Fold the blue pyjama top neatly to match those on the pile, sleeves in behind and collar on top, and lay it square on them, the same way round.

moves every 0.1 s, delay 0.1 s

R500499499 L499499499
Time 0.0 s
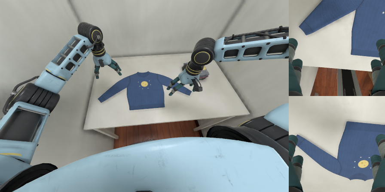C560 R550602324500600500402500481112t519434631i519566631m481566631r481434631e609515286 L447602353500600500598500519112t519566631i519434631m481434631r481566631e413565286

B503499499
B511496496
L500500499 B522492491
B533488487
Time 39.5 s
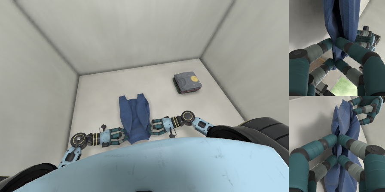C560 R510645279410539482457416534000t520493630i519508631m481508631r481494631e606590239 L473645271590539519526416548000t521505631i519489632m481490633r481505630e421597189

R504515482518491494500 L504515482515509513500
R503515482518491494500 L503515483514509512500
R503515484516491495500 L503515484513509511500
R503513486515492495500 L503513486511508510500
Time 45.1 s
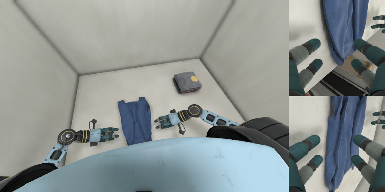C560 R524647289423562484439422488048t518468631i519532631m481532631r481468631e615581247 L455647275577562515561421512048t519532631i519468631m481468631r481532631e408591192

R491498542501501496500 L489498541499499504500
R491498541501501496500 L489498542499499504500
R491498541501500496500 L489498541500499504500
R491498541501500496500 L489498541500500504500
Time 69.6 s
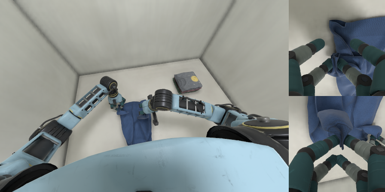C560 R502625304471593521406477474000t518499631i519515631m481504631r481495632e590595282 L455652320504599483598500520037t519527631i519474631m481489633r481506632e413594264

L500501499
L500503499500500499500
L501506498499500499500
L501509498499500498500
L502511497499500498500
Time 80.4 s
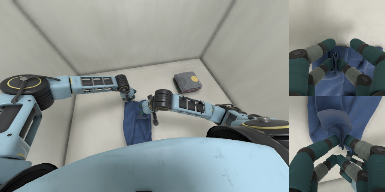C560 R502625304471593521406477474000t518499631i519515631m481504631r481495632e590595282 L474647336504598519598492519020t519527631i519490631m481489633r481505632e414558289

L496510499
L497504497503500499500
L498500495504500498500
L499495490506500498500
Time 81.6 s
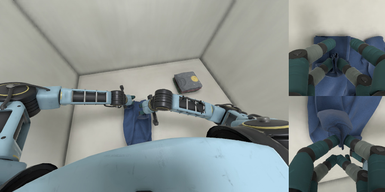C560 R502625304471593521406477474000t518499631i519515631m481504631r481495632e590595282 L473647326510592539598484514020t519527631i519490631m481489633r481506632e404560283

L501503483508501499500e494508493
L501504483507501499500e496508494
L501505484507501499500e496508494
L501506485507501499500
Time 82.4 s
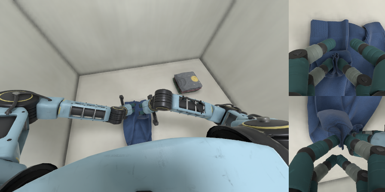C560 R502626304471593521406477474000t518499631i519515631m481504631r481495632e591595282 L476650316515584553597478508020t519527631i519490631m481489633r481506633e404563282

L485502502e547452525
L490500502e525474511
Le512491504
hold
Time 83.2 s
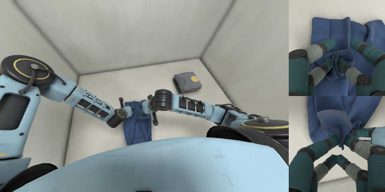C560 R502626304471593521406477474000t518499631i519515631m481504631r481495632e590595282 L474651315513583555598480507020t519527631i519490631m481489633r481506632e422545293

Lm500484497r500523497
Li500490500m500482497r500525496
Lm500481499r500526498
Lm500494501r500507501
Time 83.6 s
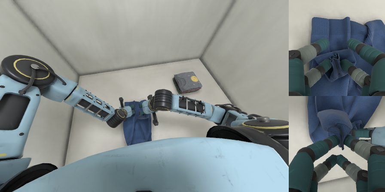C560 R502626304471593521406477474000t518499631i519515631m481504631r481495632e590595282 L474651315513583555598480507026t519522631i519480631m481481630r481519630e422545293

Lm500502501r500496502
Lm500505501
Lr500495501
hold
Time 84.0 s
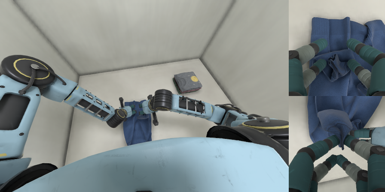C560 R502626304471593521406477474000t518499631i519515631m481504631r481495632e590595282 L474651315513583555598480507027t519522631i519478631m481476631r481525631e422545293

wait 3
L500499498
hold
L500498496
L500496495
L500494494499500500500
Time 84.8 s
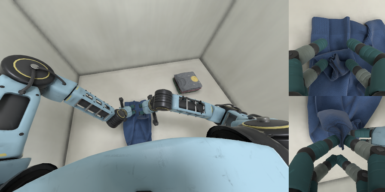C560 R502626304471593521406477474000t518499631i519515631m481504631r481495632e590595282 L474651315513583555598480507027t519522631i519478631m481477631r481522631e422545293

L499492494498500500500e493496498
L499491495497500500500e492494497
L499490496497499500500e490493497
L499489499496499501500e491491497
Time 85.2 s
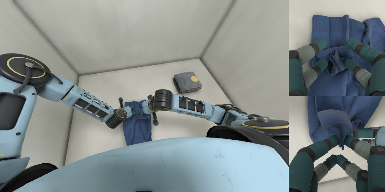C560 R502626304471593521406477474000t518499631i519515631m481504631r481495632e590595282 L474649313513584553598480508027t519522631i519478631m481478631r481522631e420543293

L498488503494499501500e493487497
L497486509492498502500e494483497
L497484515491498503500e496481497
L496485519489497504500e496484497
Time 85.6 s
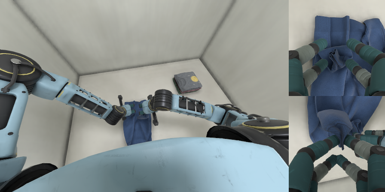C560 R502626304471593521406477474000t518499631i519515631m481504631r481495632e590595282 L473645314511587548598482510027t519522631i519478631m481478631r481522631e417540292

L496487522489497504500e498488498
L496491522489497504500e499494499
L496496521490498503500e500503500
L497500520491498503500e498508500
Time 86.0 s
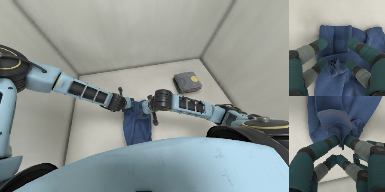C560 R501626304471593521406477474000t518499631i519515631m481504631r481495632e590595282 L472641321505593537598488515027t519522631i519478631m481478631r481522631e416535291

L497503519491498503500e499515501
L497506519492499504500e501520502
L497509519492499503500e504522503
L497510518493499503500
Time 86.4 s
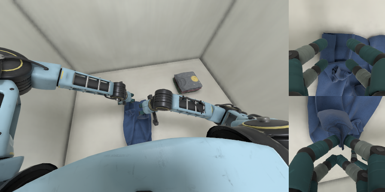C560 R502625304471593521406477474000t518499631i519515631m481504631r481495632e590595282 L471641328501596527598494518027t519522631i519478631m481478631r481522631e416539291

L498511516494499503500
L499509512495499502500
L499507508
L499504504
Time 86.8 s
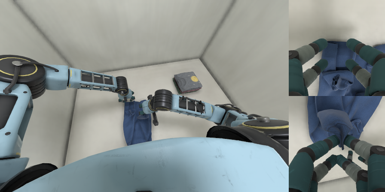C560 R502626304471593521406477474000t518499631i519515631m481504631r481495632e590595282 L470646333497598519598499520027t519522631i519478631m481478631r481522631e419545292

hold
L499501500500500500500
hold
hold
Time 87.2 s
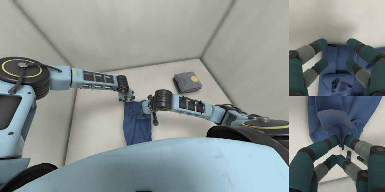C560 R502626304471593521406477474000t518499631i519515631m481504631r481495632e590595282 L470647335497598517598499520027t519522631i519478631m481478631r481522631e420546293

L500499499
hold
L500501499
L500504499
L500508498
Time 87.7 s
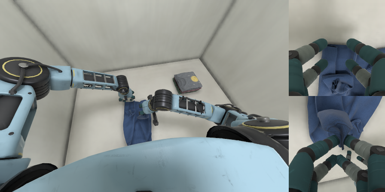C560 R502626304471593521406477474000t518499631i519515631m481504631r481495632e590595282 L470647335497598517598500520027t519522631i519478631m481478631r481522631e420546293

L500512498e502512500
L500515498e501516499
L501515498e500519498
L500515498
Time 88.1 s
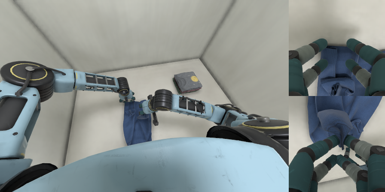C560 R502626304471593521406477474000t518499631i519515631m481504631r481495632e590595282 L470651335497599517598500520027t519522631i519478631m481478631r481522631e421549293

L500513498
L500512498
L500511498
L500510499
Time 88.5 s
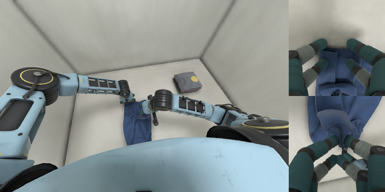C560 R502626304471593521406477474000t518499631i519515631m481504631r481495632e590595282 L470656334497599517598500520027t519522631i519478631m481478631r481522631e421554292

L500509499
L500507499
L500505499
L499503499
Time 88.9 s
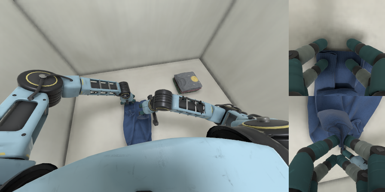C560 R502626304471593521406477474000t518499631i519515631m481504631r481495632e590595282 L470659334497599517598500520027t519522631i519478631m481478631r481522631e422557292

L497501498
L495501498
L493500498m500500501
L492500497
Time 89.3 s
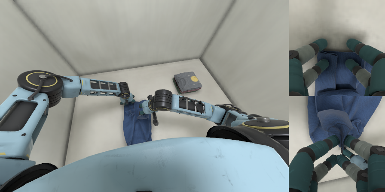C560 R501626304471593521406477474000t518499631i519515631m481504631r481495632e590595282 L469660334497598517598500520027t519522631i519478631m481480630r481522631e421557292

L492500497e492504497
L493500498e491506496
L494500498m500497501e492507496
L496498499m500496502e494504497
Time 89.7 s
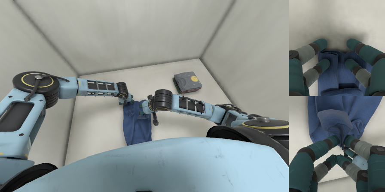C560 R502626304471593521406477474000t518499631i519515631m481504631r481495632e590595282 L467659334497598517598500520027t519522631i519478631m481480631r481522631e419557291

L497496499499500500500
L499491499498500500500m500496501
L500488499497500500500
L501488499m500500499
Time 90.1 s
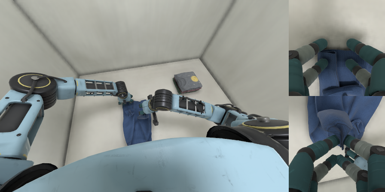C560 R502626304471593521406477474000t518499631i519515631m481504631r481495632e590595282 L466658333497599516598500520027t519522631i519478631m481477632r481522631e418557290

L500491499
hold
L500497499m500501500
hold
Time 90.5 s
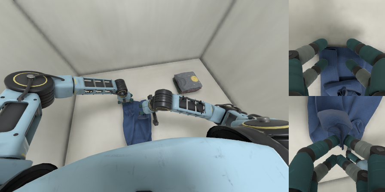C560 R502626304471593521406477474000t518499631i519515631m481504631r481495632e590595282 L466655333497599514598500520027t519522631i519478631m481477631r481522631e417556290

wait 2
Lt500495500i500505500m500506500r500495500
L500499499
L501498499500500499500t500495500i500505500m500506500r500495500
L501497499t500495500i500505500m500506500r500495500
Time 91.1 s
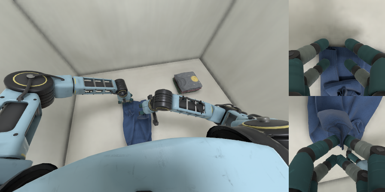C560 R502626304471593521406477474000t518499631i519515631m481504631r481495632e590595282 L467655333497599514598500520021t519518631i519481631m481482631r481519631e417556290

L501496497499500498500t500495500i500505500m500506500r500495500
L502495496499501498500t500495500i500505500m500506500r500495500
L502495494499501497500t500494500i500505500m500506500r500495500
L503496493499501497500t500495500i500505500m500506500r500495500
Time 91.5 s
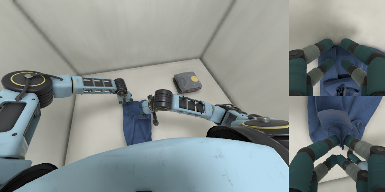C560 R502626304471593521406477474000t518499631i519515631m481504631r481495632e590595282 L467653333499599513598498520008t519511631i519488631m481489631r481513631e415555290

L503497491499500496500t500494500i500505500m500506500r500495500
L503498490499500496500i500505500r500495500
L503498489499500496500i500505500r500495500
L504499487499500495500t500492496i500512494m500513494r500488494
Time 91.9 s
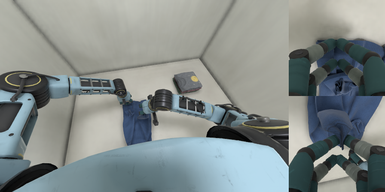C560 R502626304471593521406477474000t518499631i519515631m481504631r481495632e590595282 L468653331503599512598495519000t519506632i519492632m481494632r481509631e414555289

L506500483498501494500t500488494i500517491m500518491r500483492
L506502479498501494500t500494498i500507497m500508497r500493497
L507502478498501494500t500496499i500505498m500505498r500496498
L506503478498500495500t500497499i500505498
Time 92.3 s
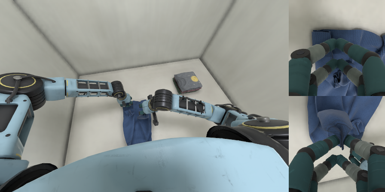C560 R502626304471593521406477474000t518499631i519515631m481504631r481495632e590595282 L470653326509599511598489519000t519505631i519494631m481495632r481507631e411555288

L505503479498500496500t500498498i500504498m500504497r500497498
L504504479498500497500t500496498i500505498m500506497r500495498
L504505480499500497500t500485492i500522487m500522487r500478488
L504505480499500498500t500475483i500536472m500536472r500464473
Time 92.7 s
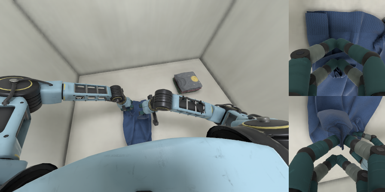C560 R502626304471593521406477474000t518499631i519515631m481504631r481495632e590595282 L472654319514599509597485519000t519505631i519493631m481495631r481508631e408556286

L504506481498500498500t500470478i500543462m500542461r500458463
L503506482
L503506483498500499500
L503506484498500499500
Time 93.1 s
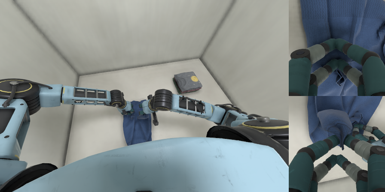C560 R502626304471593521406477474000t518499631i519515631m481504631r481495632e590595282 L473656312516598507597483519000t519503630i519494631m481497631r481506631e407558285

L503506486497500499500
L502505488
L501500492e501498501
L500494496
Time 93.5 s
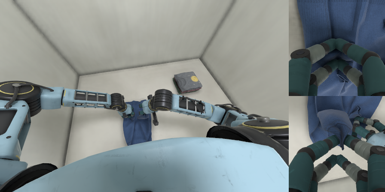C560 R502626304471593521406477474000t518499631i519515631m481504631r481495632e590595282 L474658308517598504596482520000t519503630i519494631m481497631r481506631e406559284

L498487499500500499500
L497482499500500498500
L496479500500500497500
L495479500501500497500
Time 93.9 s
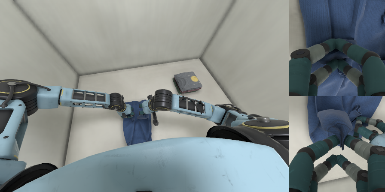C560 R502626304471593521406477474000t518499631i519515631m481504631r481495632e590595282 L474655307518598504596481520000t519503630i519494631m481497631r481506631e405557284

L491480500501500496500
L487481499501500495500
L481481499501500494500
L475482499501500494500t499472479m500540462
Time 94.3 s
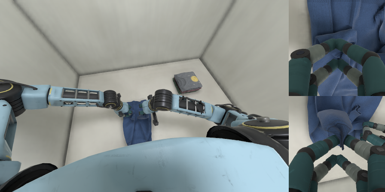C560 R502626304471593521406477474000t518499631i519515631m481504631r481495632e590595282 L471648307523597505595477520000t519503630i519494631m481497631r481506631e399553281

L470482499501500493500
L467483499501500493500t499476484i500536471m500535471r500464472
L468485499501500493500t500482489i500529479m500528479r500472480
L500500499500500500500t500488493i500521487m500520486r500480487
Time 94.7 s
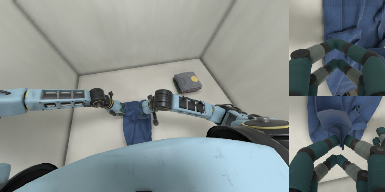C560 R501626304471593521406476474000t518499631i519515631m481504631r481495632e590595282 L463642307530595506593469519000t519503630i519494631m481497631r481506631e389549272

Lt500495496i500512493m500511493r500489493
Lt500501499i500502498m500501498r500499498
Lt500501500r500499499
Li500502499
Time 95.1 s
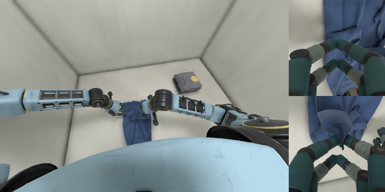C560 R501626304471593521406477474000t518499631i519515631m481504631r481495632e590595282 L463642307530595506593469519000t519506630i519493630m481495630r481508630e389549272

Lm500502499
L499499499
R498500499 L498499498 B500499500
R496500498 L496499498t500498499 B500497500
R493499497 L494499497 B500494500
R492499496 L492500497 B500492500
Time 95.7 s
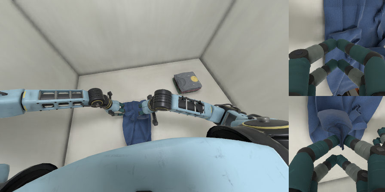C560 R501626304471593521406477474000t518499631i519515631m481504631r481495632e590595282 L462642307530595506593469519000t519506630i519493630m481494630r481508630e389549272

R490499497 L490500497m500503499 B500491500
R489500497 L488500497 B500489500
R486500497 L486500497 B500487500
R485500496 L485500496i500503499 B500486500
